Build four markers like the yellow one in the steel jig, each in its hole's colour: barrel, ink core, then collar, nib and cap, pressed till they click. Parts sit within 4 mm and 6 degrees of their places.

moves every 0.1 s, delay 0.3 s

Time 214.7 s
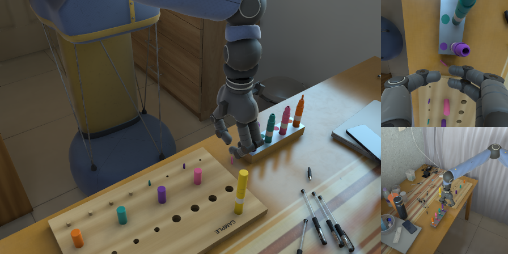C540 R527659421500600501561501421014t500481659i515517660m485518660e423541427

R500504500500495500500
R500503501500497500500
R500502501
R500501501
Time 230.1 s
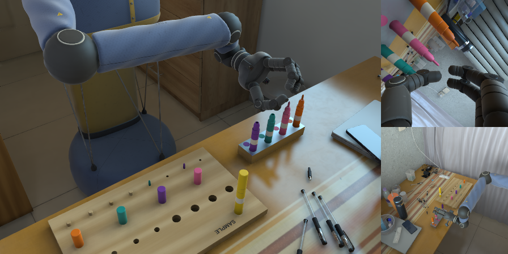C540 R564632442555502416556425534012t500482658i515517660m485516660e434601431

R501477502
R501483502
R500488502
hold
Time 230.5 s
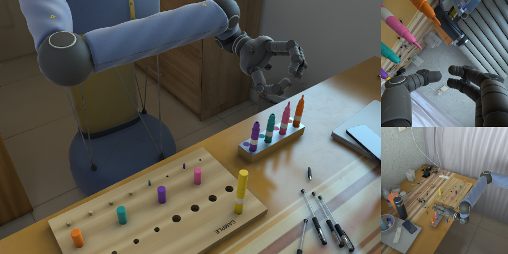C540 R563620442554502416556425534012t500482658i515517660m485516660e431601430

hold
hold
Rt500497503i500503503m500503503
Rt500483514i500518514m500518514
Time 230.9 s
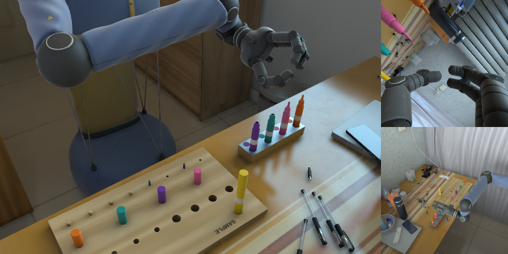C540 R563615442555502416556425534012t500482658i515517660m485516660e431602430

Rt500458521i500545521m500545521
Rt500440516i500559515m500560515
Rt500449504i500552503m500552503
hold
